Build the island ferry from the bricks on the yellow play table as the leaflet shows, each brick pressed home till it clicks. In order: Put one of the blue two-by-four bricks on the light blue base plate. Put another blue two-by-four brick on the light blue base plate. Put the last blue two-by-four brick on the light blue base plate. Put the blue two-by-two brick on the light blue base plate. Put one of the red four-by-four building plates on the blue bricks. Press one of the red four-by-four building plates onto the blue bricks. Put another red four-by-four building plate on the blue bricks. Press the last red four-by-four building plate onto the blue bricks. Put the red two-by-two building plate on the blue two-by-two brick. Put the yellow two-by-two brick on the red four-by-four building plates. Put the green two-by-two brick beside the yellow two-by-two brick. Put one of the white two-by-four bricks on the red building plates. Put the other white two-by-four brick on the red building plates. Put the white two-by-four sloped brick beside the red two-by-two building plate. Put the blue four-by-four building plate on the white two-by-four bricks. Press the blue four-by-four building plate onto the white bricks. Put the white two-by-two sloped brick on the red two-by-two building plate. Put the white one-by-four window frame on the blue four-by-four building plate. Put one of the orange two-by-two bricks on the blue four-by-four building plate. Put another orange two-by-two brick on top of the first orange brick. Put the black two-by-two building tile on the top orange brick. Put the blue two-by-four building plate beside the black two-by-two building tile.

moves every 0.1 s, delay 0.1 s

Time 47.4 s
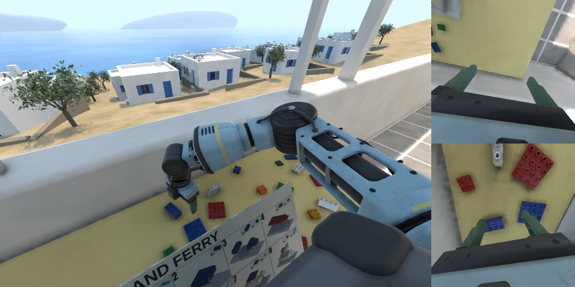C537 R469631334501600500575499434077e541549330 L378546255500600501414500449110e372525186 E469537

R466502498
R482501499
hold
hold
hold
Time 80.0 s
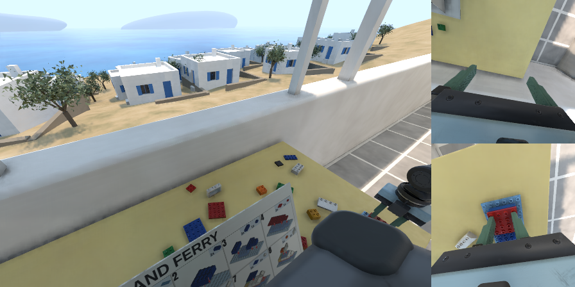C537 R642634318500600500549500413036e645550248 L378546255500600501414501449110e372525187 E469537

R500515499
R500513499
R500504499
R498494498
R488493492e500499490
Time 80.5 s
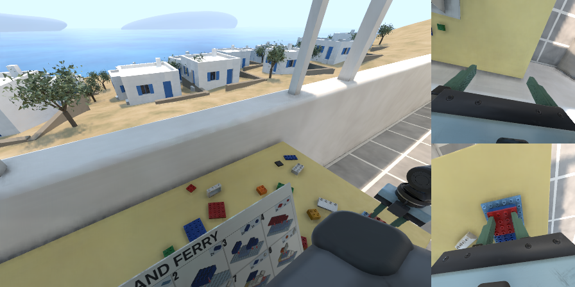C537 R641633317500600499549499413036e645549247 L378546255500600500414500449110e371525186 E469537

R479496487e500499487
R484504491e500500493
R494510497e500501501
R499512500e500503503
R501512500
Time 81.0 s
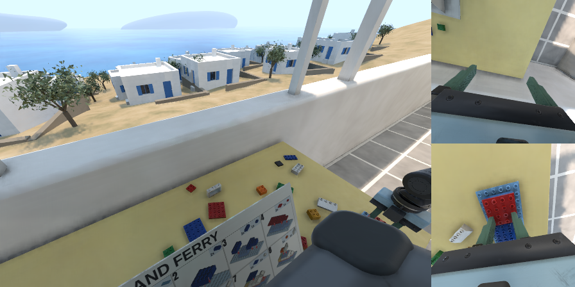C537 R636634314500600499549499413036e645549245 L378547255500600501414500449110e372525186 E469537

R501513500
hold
hold
hold
R501495500
R498479501e500494492
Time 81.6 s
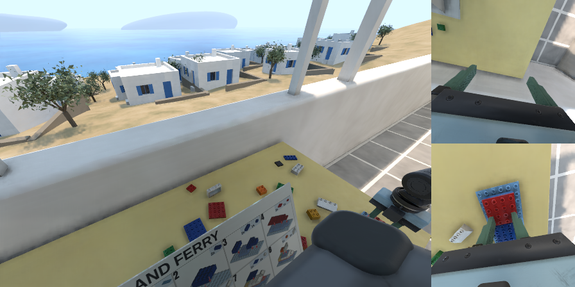C537 R636634314500600499549499413036e645549245 L378547255500600501414501449110e372526187 E469537

R485474505500501500500e500496499
R469482507500503500540e500500509
R456492511500504500540
R449499513500505500540
R446502514500505500526e499502534
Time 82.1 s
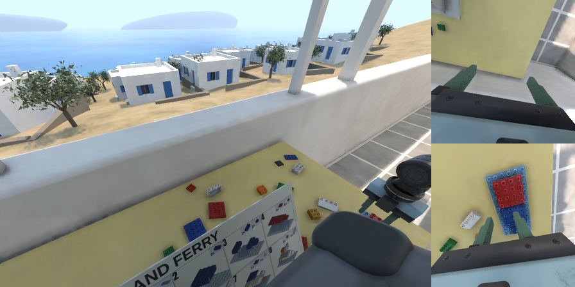C537 R621625318501600499545499411058e645547251 L378546255500600500414500449110e372525186 E469537

R444503514500505501500e496505540
R445502514500505501500e494504542
R445502513500505500500e490502547
R446501513500505500500e486500548
R445501514500505500500
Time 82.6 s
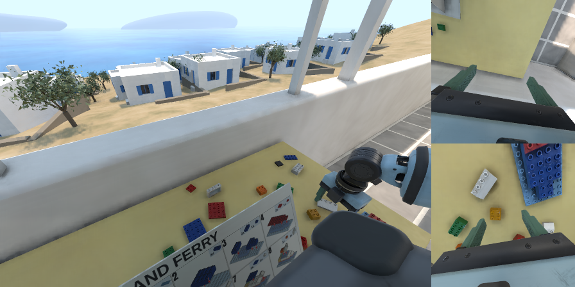C537 R592627326501600499536499407077e641549276 L378546255500600500414500449110e372525186 E469537

R445502514500506500500
R445503513500506501500
R445502512500505501500
R445501511500505500500
R445502511501505500500
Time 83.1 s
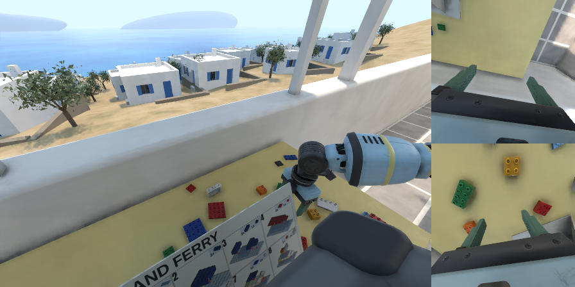C537 R562628333500600499527499404077e624548304 L378546255500600500414500449110e372525186 E469537

R444502510501505501500e456497541
R444502507500505501500e452495538
R444501504500505500500
R444502500500505500500
R444502497501505501500
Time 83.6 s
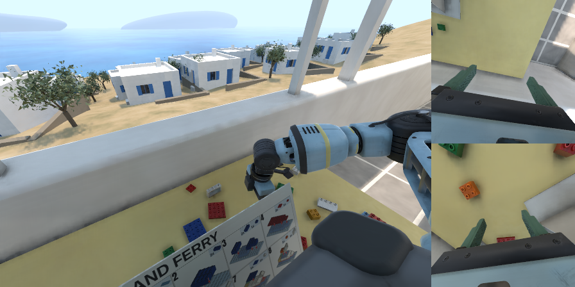C537 R532629337500600500517500401077e599547324 L378546255500600500414500449110e372525186 E469537

R444502495500505501500
R446501495500505500500e449501516
R455501495500504500500e456500511
R466501497501503501500e468501506
R482501498
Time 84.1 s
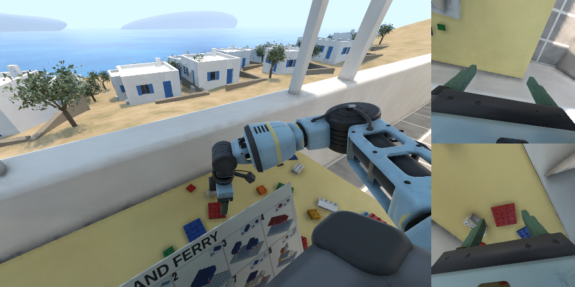C537 R505630335501600500508500400077e575548331 L378546255500600500414500449110e372525186 E469537

hold
R500500500
hold
R501501500
R504506501
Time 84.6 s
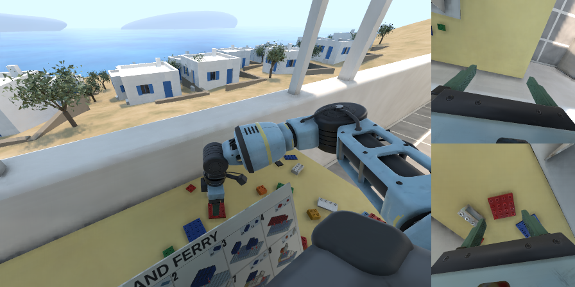C537 R501630335500600500508501400077e573548332 L378546255500600501414500449110e372525186 E469537

R506512501499501500500
R505520501
R502524501
R500523500
R500518500
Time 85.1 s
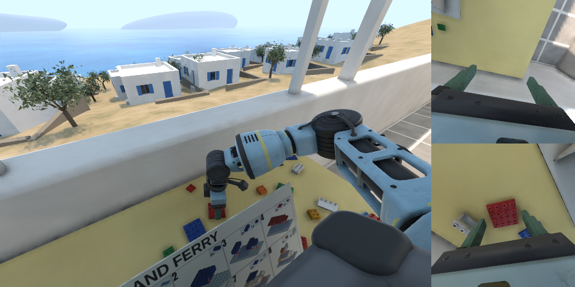C537 R503640335500600499507499400077e573554331 L378546255500600500414500449110e372525186 E469537

R500510500501500500500
R500505500
hold
hold
hold
R500500501500500500460
